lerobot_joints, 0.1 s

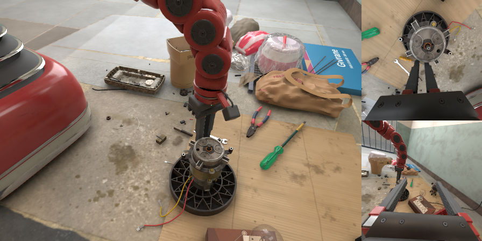R joints 41 24 -5 -2 77 -33 48, 678 -183 389, 32 94 -7, 93 -30 21, 80. L joints -24 23 19 -2 14 -22 -47, 640 229 144, 0 -1 -100, -48 -88 0, 13. Torso joints 127. Camera 772 -127 572, -35 62 -70, 86 51 2
{"right_j1.pos": 41.4, "right_j2.pos": 23.7, "right_j3.pos": -4.5, "right_j4.pos": -2.4, "right_j5.pos": 77.3, "right_j6.pos": -33.0, "right_j7.pos": 48.0, "right_grip.pos": 100, "left_j1.pos": -24.0, "left_j2.pos": 23.5, "left_j3.pos": 19.2, "left_j4.pos": -2.3, "left_j5.pos": 13.6, "left_j6.pos": -22.0, "left_j7.pos": -47.2, "left_grip.pos": 16, "t1.pos": 126.5}

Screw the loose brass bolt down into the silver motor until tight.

{"right_j1.pos": 41.5, "right_j2.pos": 23.7, "right_j3.pos": -4.6, "right_j4.pos": -2.5, "right_j5.pos": 77.2, "right_j6.pos": -33.0, "right_j7.pos": 47.9, "right_grip.pos": 100, "left_j1.pos": -24.0, "left_j2.pos": 23.6, "left_j3.pos": 19.1, "left_j4.pos": -2.4, "left_j5.pos": 13.1, "left_j6.pos": -21.9, "left_j7.pos": -44.4, "left_grip.pos": 0, "t1.pos": 126.5}
